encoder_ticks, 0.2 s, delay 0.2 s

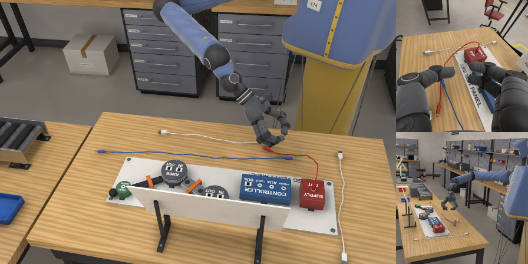R joints 82 34 -90 107 -37 13 157, 710 167 160, -7 81 -58, 99 12 5, 26, tips 0 -25 159, 15 24 160, -15 23 160. Torso joints 716. Base. Camera 1544 566 1028, -53 -51 -68, -66 75 -5
2985,2430,1026,3269,1627,2192,3838,26,0,-25,159,15,24,160,-15,23,160,716,0,0,2048

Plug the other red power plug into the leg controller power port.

2983,2427,1024,3258,1628,2198,3835,26,0,-26,159,15,24,160,-15,24,160,715,-84,1,2050
